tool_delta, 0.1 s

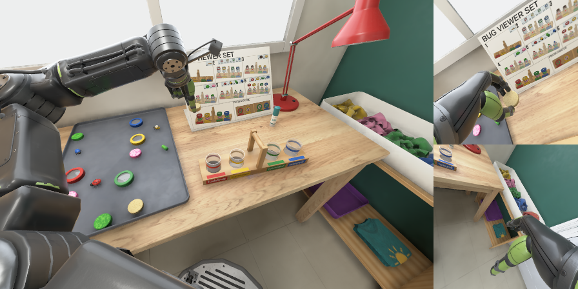R 498 273 -76, 0 100 0, 47 0 88, 96, tips 15 -12 123, 21 106 124, 4 106 125, -13 107 122, -28 104 102. L -81 275 464, 17 98 6, 32 1 -95, 31, tips 14 -21 124, 24 -69 125, 6 -66 125, -10 -43 56, -22 -42 51. Base. Head 20 45. Camera 1192, 0 71 71, 100 0 0

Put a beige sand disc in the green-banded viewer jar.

R500500500500500500500t500500500i500500500r500500500 L557537499496500522485t501492499i499505499m499502500r500500500l500500500 B500500500
